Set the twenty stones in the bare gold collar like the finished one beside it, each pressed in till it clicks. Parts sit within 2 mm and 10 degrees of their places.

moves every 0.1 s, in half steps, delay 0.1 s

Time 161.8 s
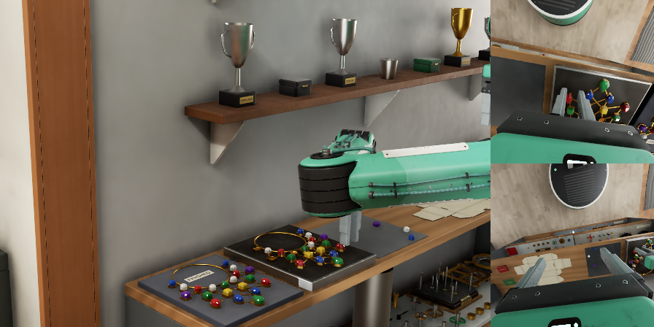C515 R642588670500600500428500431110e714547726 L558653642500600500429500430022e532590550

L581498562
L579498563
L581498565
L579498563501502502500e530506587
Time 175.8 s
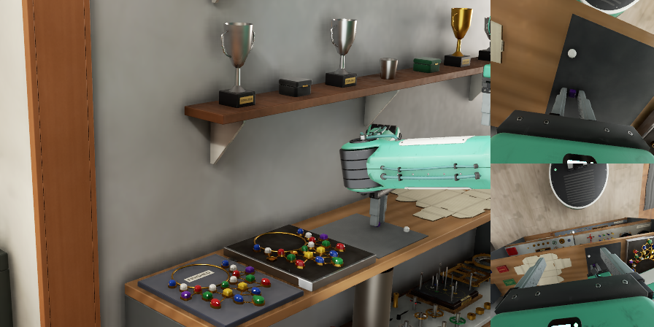C515 R642588670500600500428499431110e714547726 L582663698500600500439500421023e557598608

L500498497
L500498497500500500477
hold
hold
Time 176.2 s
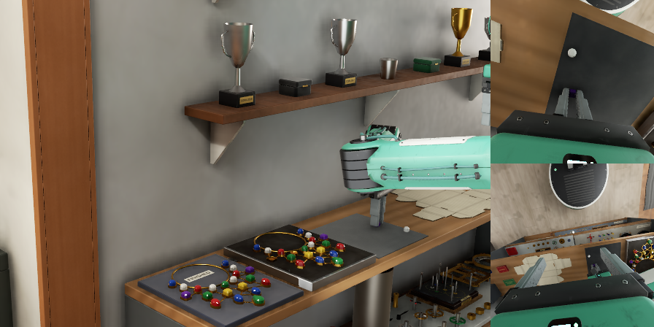C515 R642588670500600500428499431110e714547726 L582663698500600500439500421014e558598608

hold
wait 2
L499482496
L496466491
L483456480500502500500
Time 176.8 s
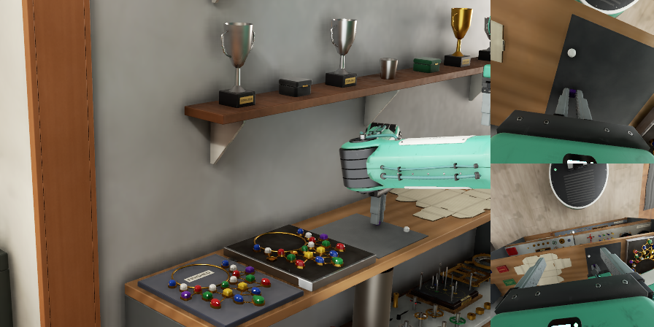C515 R642588670500600500428499431110e714547726 L582661698500600500439500421014e557598608

L471454467500504500500e470474470
L451462451502504499500e458474454
L438476437500504500500
L432488429500504500500
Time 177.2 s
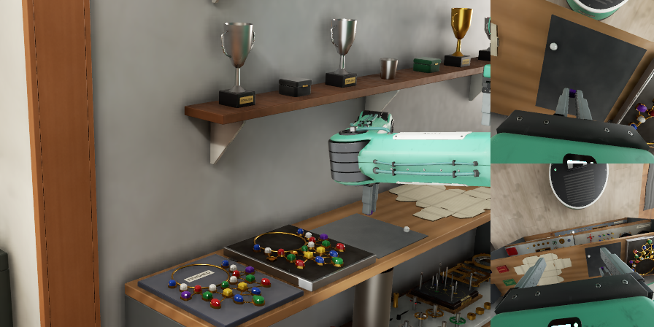C515 R642588670499600500428499431110e714547726 L574653690500600501437500422014e550592601

L431496427
L429498425500502500500
L431498427500504500500
L430498430500504500500e471490431
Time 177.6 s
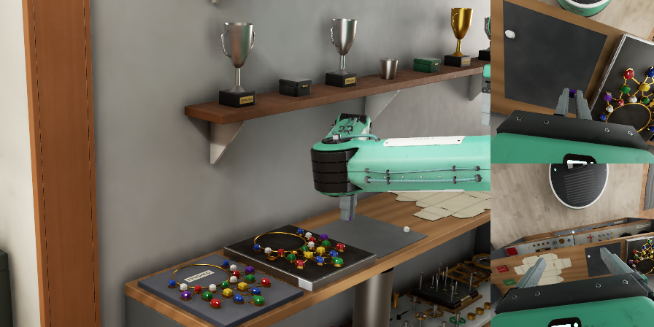C515 R642588670500600500428499431110e714547726 L558652674500600501435501424014e540592584

L430500430498504501500
L431498427498504501500
L431498427500504500500
L430498430
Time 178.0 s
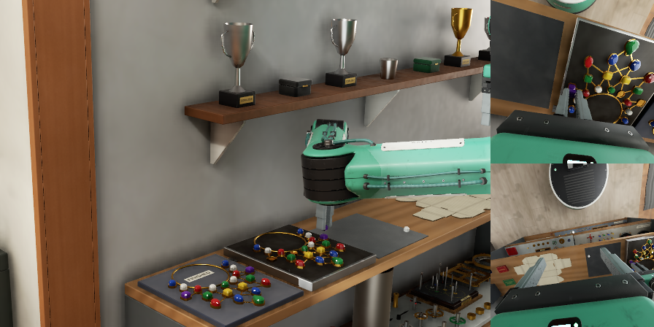C515 R642588670500600500428500431110e714548726 L542652658500600501433500426014e534590567

L432498429500504500500e489494436
L433498430e492490439
L433498430498502501500e495494444
L434502432498504501500e498498447
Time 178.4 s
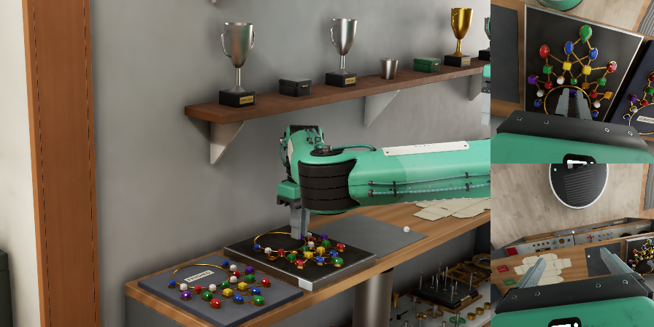C515 R642588670500600500428500431110e714547726 L526652643500600501431500428014e532589551

L442506439500504500500e500500453
L454506452e501500464
L468502467500502500500e500498480
L484500482
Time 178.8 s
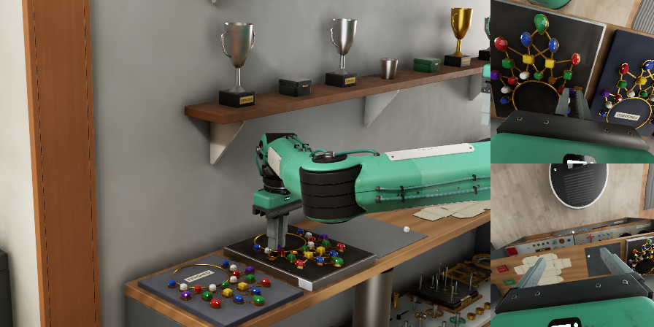C515 R642588670500600500428500431110e714547726 L514653631500600501429500429014e531588539

L494498492
hold
hold
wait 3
L504498502
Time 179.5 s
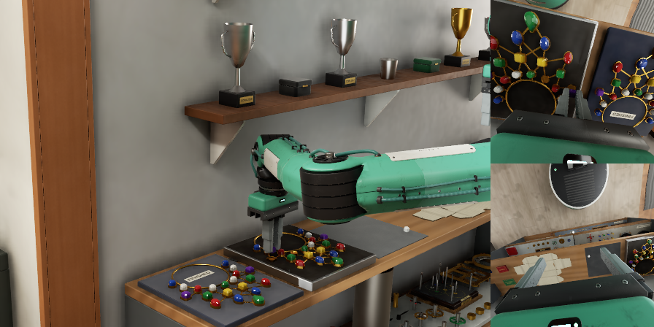C515 R642588670500600500428500431110e714548726 L512653629500600501429500430014e531588538

hold
hold
hold
L503506500
L504516499
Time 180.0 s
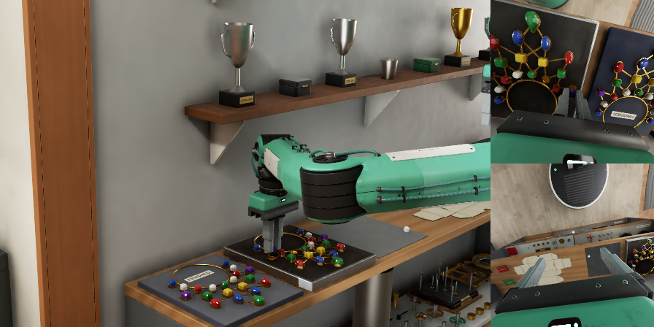C515 R642588670500600500428500431110e714548726 L512653630500600501429500430014e531588538

L503518498
L502512499
L502506499
L503502500500502500510
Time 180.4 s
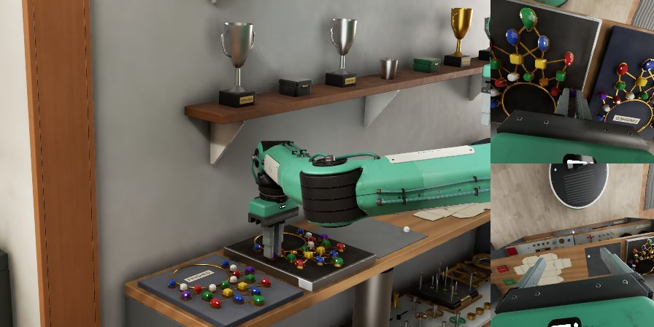C515 R642588670500600500428500431110e714548726 L513657629500600501429500430014e532590538

L503500500500502500506
L502500499500500500500
L502498499
hold
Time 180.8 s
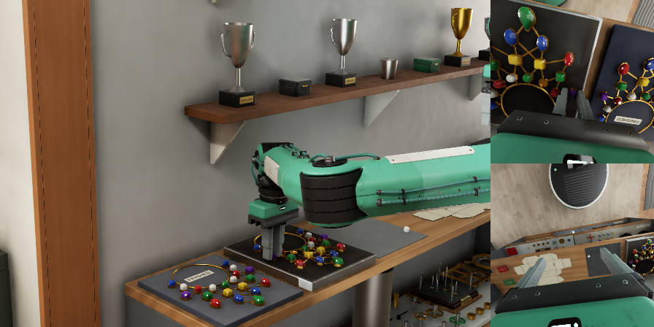C515 R642588670500600500428500431110e714548726 L513658629500600500429500430020e532590538

L503496500
L503494500
L502486499
L502478499
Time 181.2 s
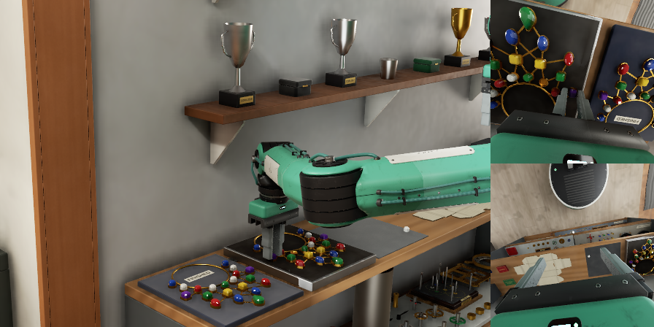C515 R642588670500600500428500431110e714548726 L513657630500600500429500430020e532590538

L502482499
hold
hold
L502498499500500500480
hold
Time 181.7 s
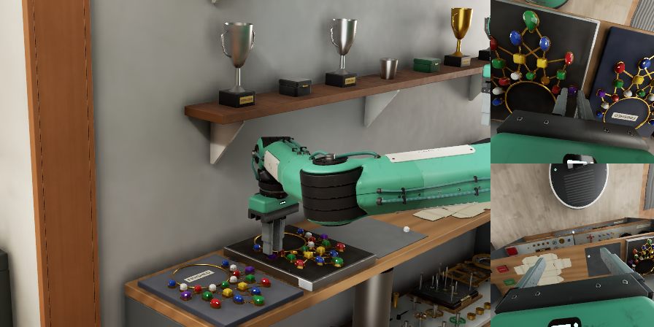C515 R642588670500600500428500431110e714548726 L513655629500600500429500430020e532589538

hold
hold
hold
L503502500
L503508500
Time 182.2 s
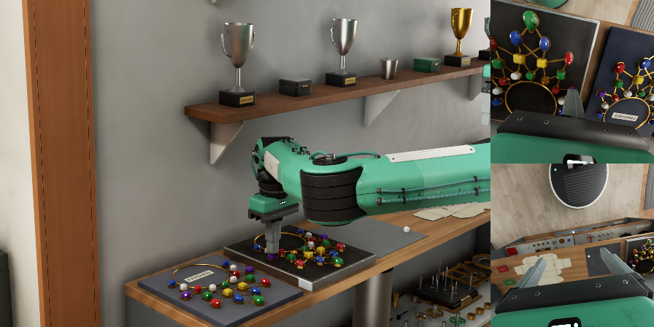C515 R642588670500600500428500431110e714548726 L513655629500600500429500430000e532589538

L502512499
L502512499
L502516499
L502520499
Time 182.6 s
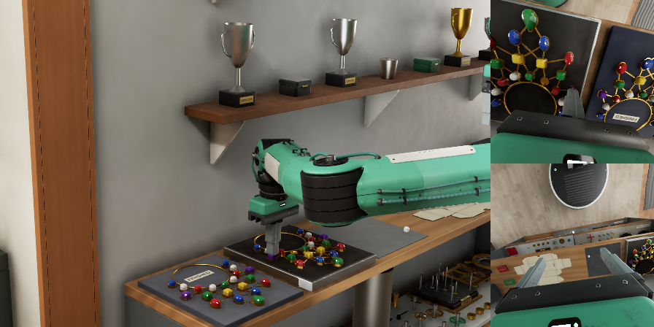C515 R642588670499600500428500431110e714548726 L513656630500600501429500430000e532590538

hold
hold
L502508499
L502498499
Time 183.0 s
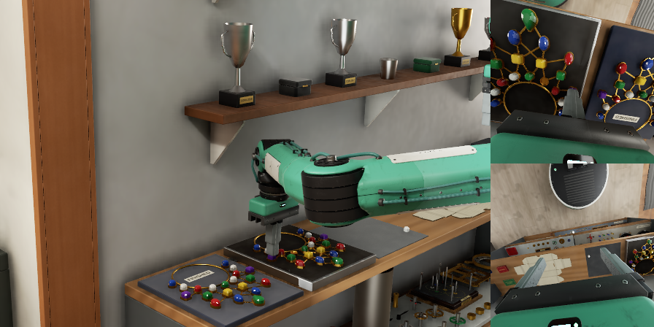C515 R642588670499600500428500431110e714548726 L513656630500600501429500430000e532590538

L502490499
L506482501500500500522
L528480514e498488514
L552486533
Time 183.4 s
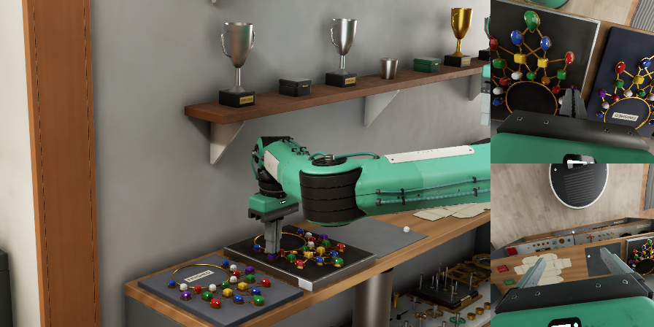C515 R642588670500600500428500431110e714548726 L513654630500600500429500430014e532589538

L571492549
L583498558
L587498560
L589498559e505504564
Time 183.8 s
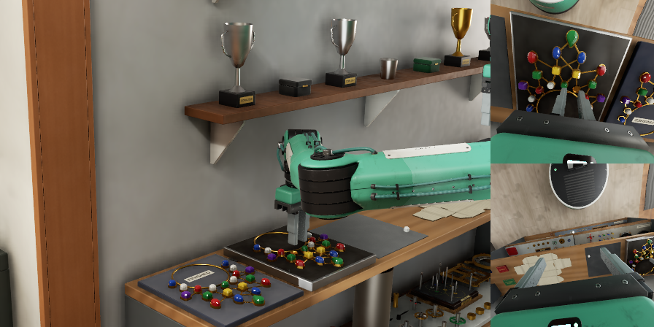C515 R642588670500600500428500431110e714548726 L529653641500600500429500430022e531589546

L589498559
L589498559
L590500560
L588498562
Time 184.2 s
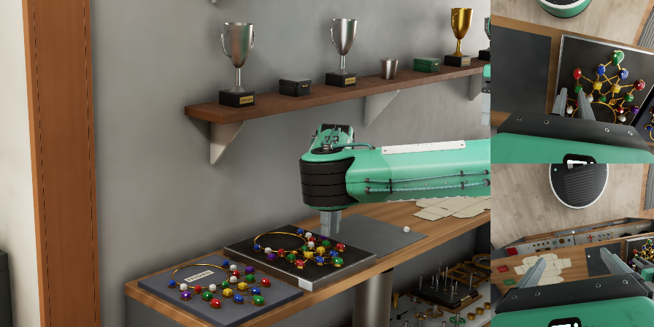C515 R642588670500600500428500431110e714547726 L549653655500600500429500430022e533591560

L586498558e521504574
L587498557
L589498559
L587498560
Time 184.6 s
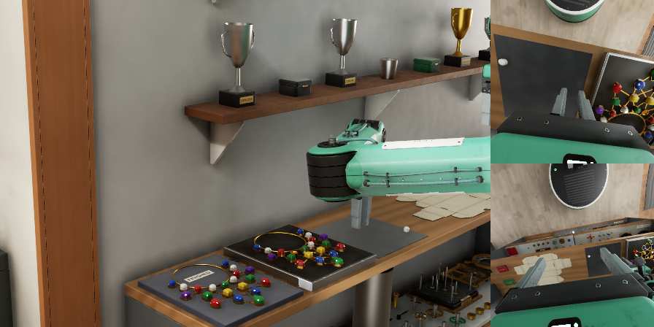C515 R642588670500600500428500431110e714547726 L569653668500600500429500430022e538592577

L586498558
L586500558501502502500e543502578
L582504554e546500575
L574506549
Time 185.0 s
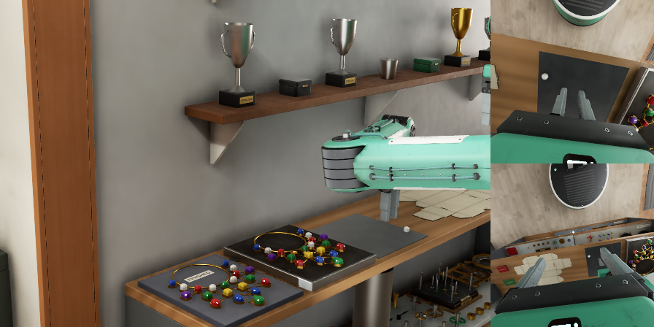C515 R642588670500600500428500431110e714548726 L588653681499600500428500431022e547594595

L559508539
L542508526502500499500
L522504513
L508498504
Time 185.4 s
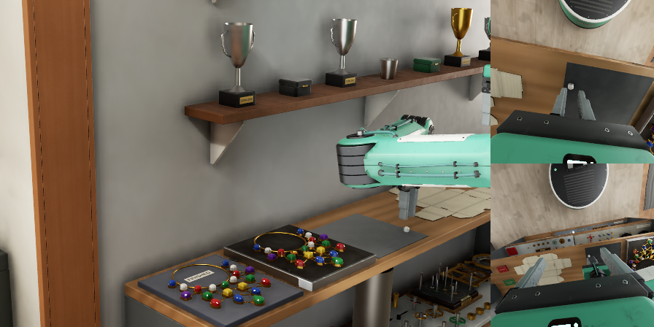C515 R642588670500600500428499431110e714547726 L600655689500600500428500431022e555595606

hold
L500498497
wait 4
L499498496
L496498495
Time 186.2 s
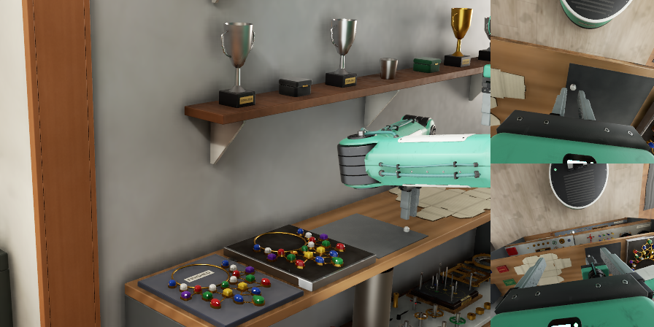C515 R642588670500600500428499431110e714547726 L600655690500600500428500431022e556596607

hold
hold
hold
L500516497
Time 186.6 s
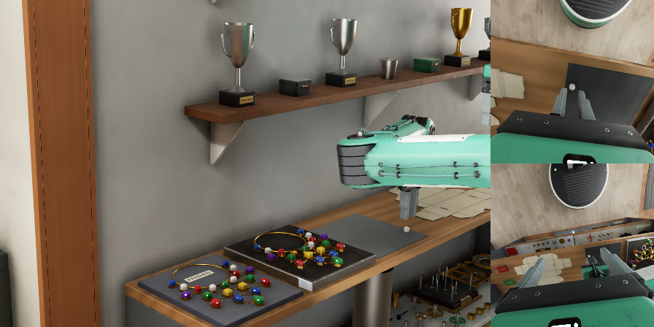C515 R642588670500600500428499431110e714547726 L599655689500600501428500431022e556596607

L500532497
L500532497
L500524497
L500514497
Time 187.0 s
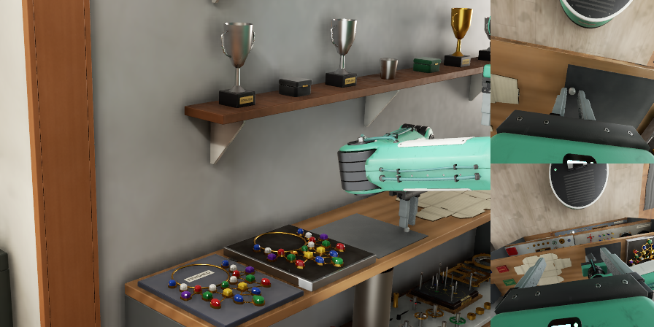C515 R642588670500600500428499431110e714547726 L599661689500600500428500431022e556599607

L500506497
L500502497
hold
L500498497500500500478
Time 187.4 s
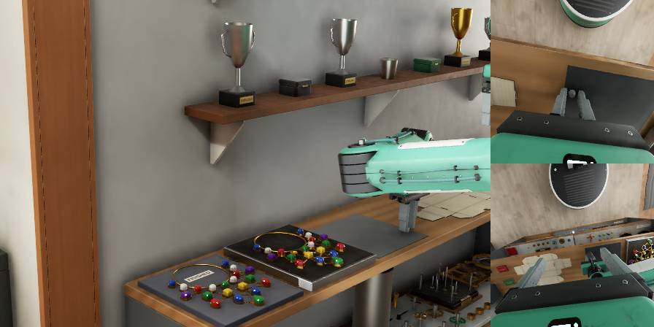C515 R642588670500600500428499431110e714547726 L599663689500600501428500431022e557600606

hold
hold
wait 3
L498484497
L492468493500498500500e493478500
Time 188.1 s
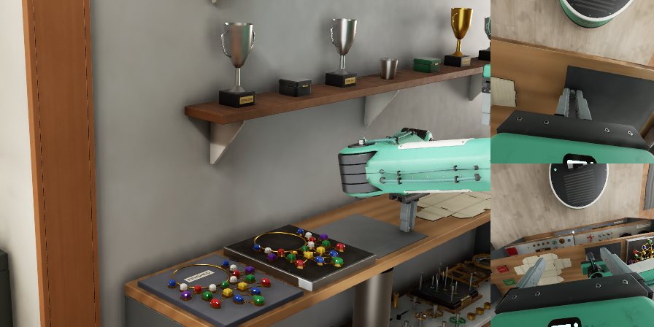C515 R642588670500600500428499431110e714547726 L599663689500600500428500431013e557600606

L480454483500494500500
L464450472500488500500
L443462457500484500500
L425478443500484500500
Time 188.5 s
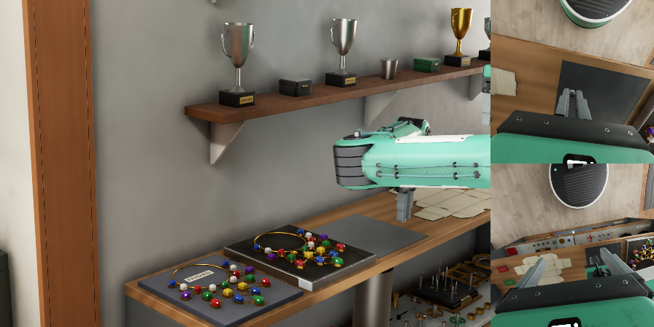C515 R642588670499600500428499431110e714548726 L595655686500600500432500427013e552595603

L417492439500486500500
L415496439500486500500e458496424
L416498438500484500500e463492427
L419498438500484500500e468494427
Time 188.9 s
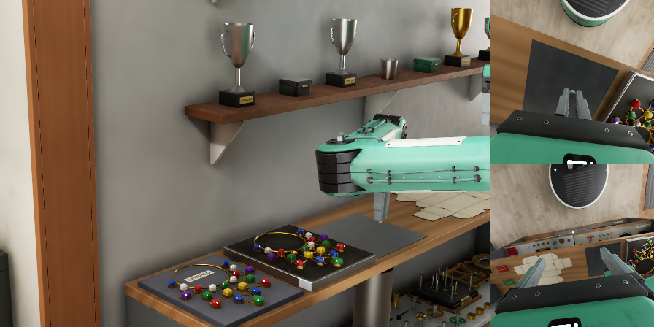C515 R642588670500600500428499431110e714547726 L577652674500600501441500420013e542594587

L416500438500486500500e472498426
L417500439500486500500e476496428
L417498439498484501500e480494430
L415498439498484501500e484494432
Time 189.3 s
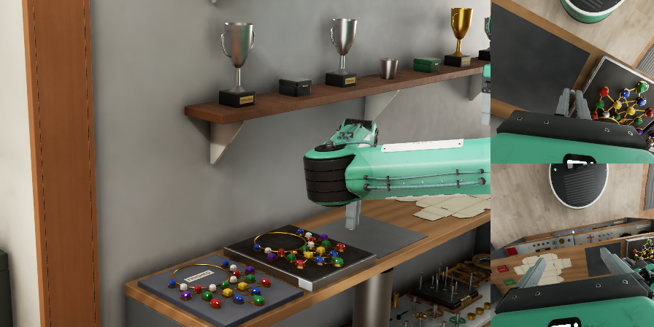C515 R642588670500600500428500431110e714547726 L558652661500600501450501413013e535592570

L416498440500486500500e488496437
L419498441500486500500e491496437
L423502443500484500500e494498445
L429504448500484500500e496496451
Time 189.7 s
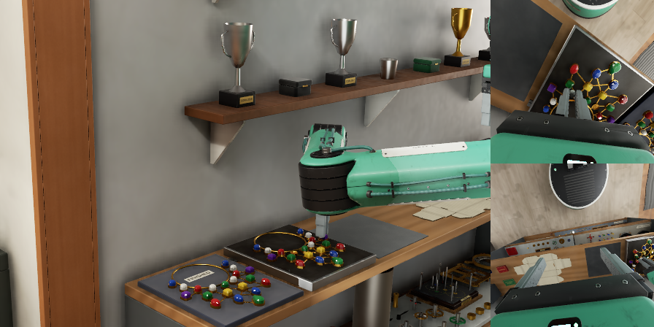C515 R642588670500600500428500431110e714547726 L539652648500600501461500408013e532591554

L445504459498486501500
L461502471498488501500
L480500483
L492500493501498502500
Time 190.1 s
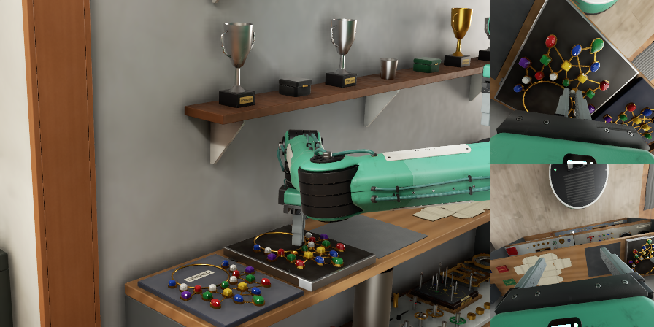C515 R642588670500600500428500431110e714548726 L526653638500600500471500404013e532590545

L499498498501498502500
hold
hold
hold
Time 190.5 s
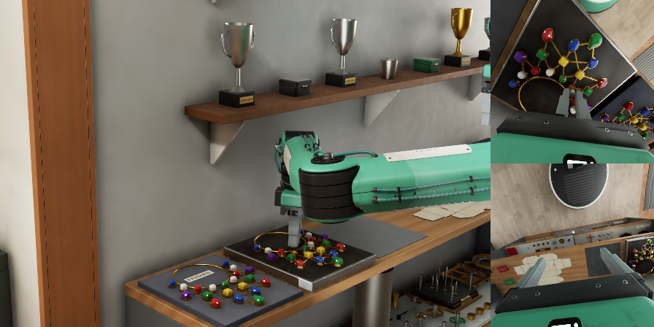C515 R642588670500600500428500431110e714548726 L525653638499600500473500404013e532590544

hold
L503498500
L506498501
hold
L503498500
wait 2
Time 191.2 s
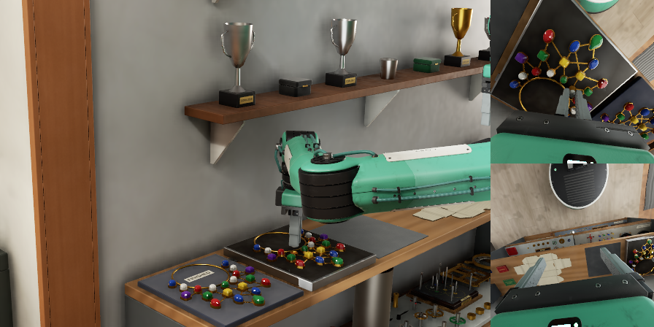C515 R642588670500600500428500431110e714548726 L525653638499600500473500404013e532590544

L502506499
L502516499
L502518499
L502514499
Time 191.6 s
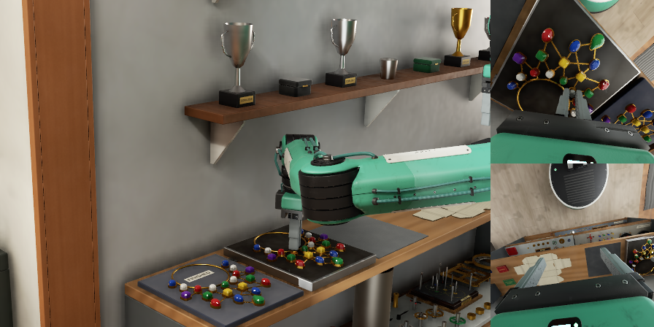C515 R642588670500600500428500431110e714548726 L525656638499600500473500404013e532591545

L502506499
L502502499500500500510
L502500499500500500506
hold
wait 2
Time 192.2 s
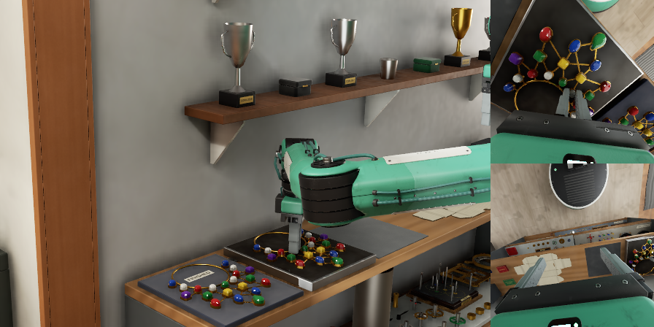C515 R642588670500600500428500431110e714548726 L525657638499600500473500404013e532592545

hold
hold
hold
L503494500
L502486499
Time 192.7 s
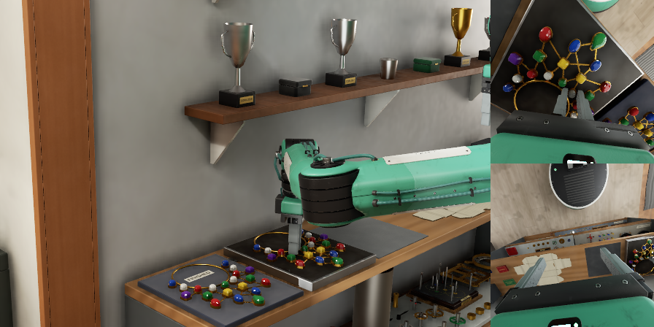C515 R642588670500600500428500431110e714548726 L525658638499600500473500404019e532592545

L502480499
L502484499
L502492499
L502496499
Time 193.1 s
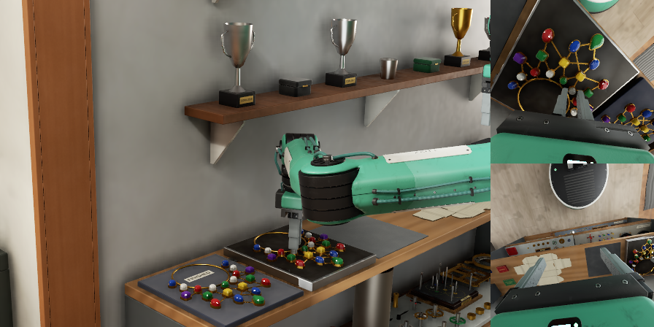C515 R642588670500600500428500431110e714548726 L525655638499600500473500404019e532591545

L502498499500500500481
hold
hold
hold
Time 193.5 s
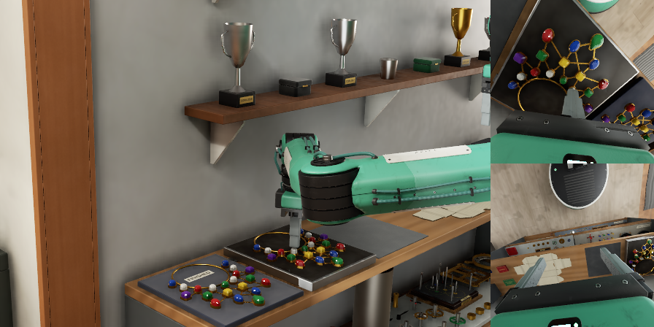C515 R642588670500600500428500431110e714548726 L525655638499600500473500404000e532591545

hold
L502504499
L502508499
L502510499
L502512499
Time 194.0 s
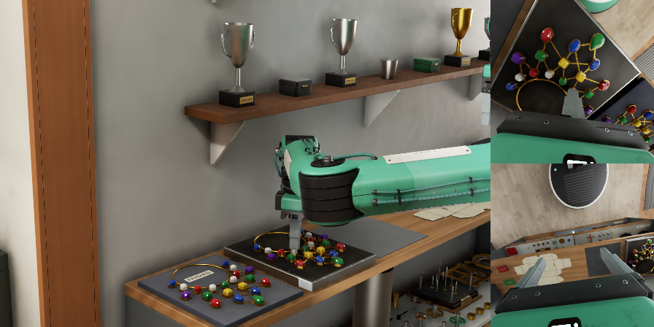C515 R642588670500600500428500431110e714548726 L525656638499600500473500404000e532592545

L502516499
L502520499
hold
hold
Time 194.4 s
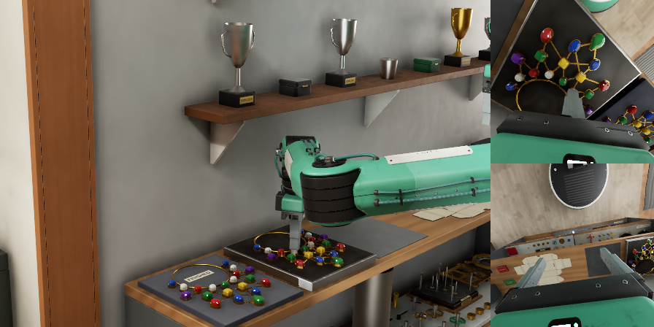C515 R642588670499600500428500431110e714548726 L525656638499600501473500404000e532592545

L502508499
L502498499
L502484499
L504472499
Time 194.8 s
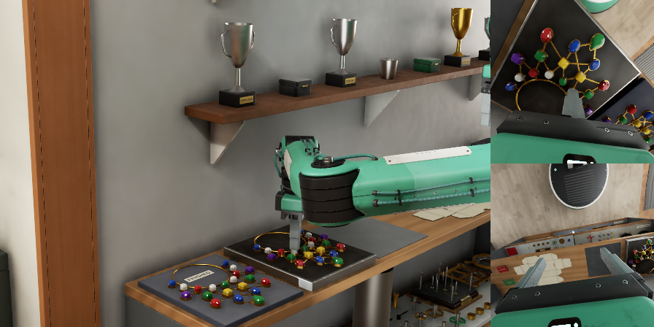C515 R642588670500600500428500431110e714548726 L525656638500600500473500404000e532592545

L514472495e498482497
L524480489500500500540e498488491
L532486486500500500540e500498490
L535486484500500500540e500500487
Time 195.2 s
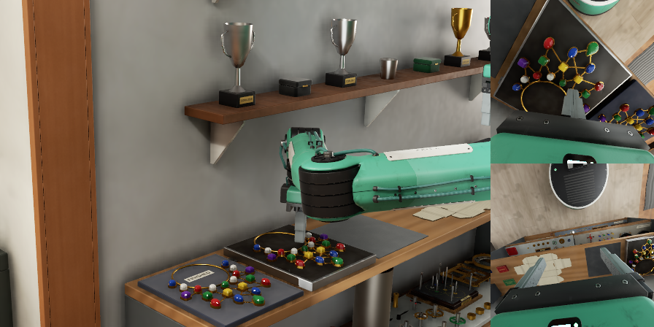C515 R642588670500600500428500431110e714548726 L529651636499600500473500404010e531589543

L540478483500500500540e499492486
L541468482500500500540
L538456484500500500540
L535444487500500500531
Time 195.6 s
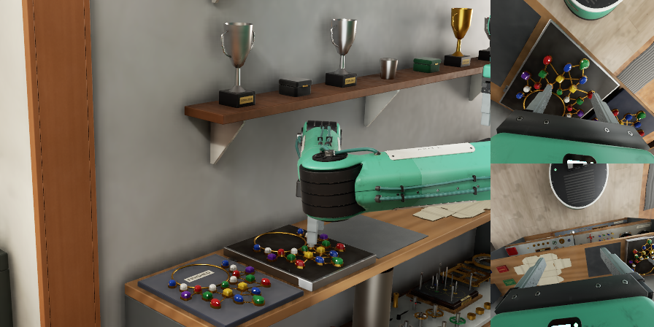C515 R642588670500600500428500431110e714548726 L537646633499600501473500404089e531588540

L529434489
L522430489
L514434492
L509444496
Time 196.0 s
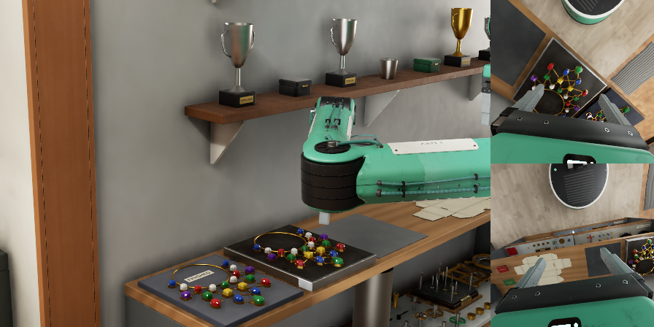C515 R642588670500600500428500431110e714547726 L542631630499600501473500404110e531583538

L506468498
hold
hold
hold
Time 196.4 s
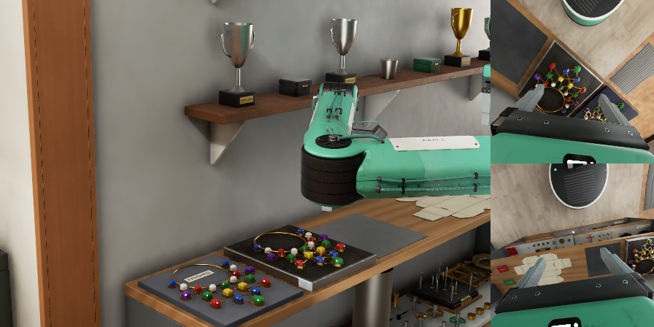C515 R642588670500600500428500431110e714548726 L543626630499600500473500404110e531581538

L502498499
hold
hold
hold
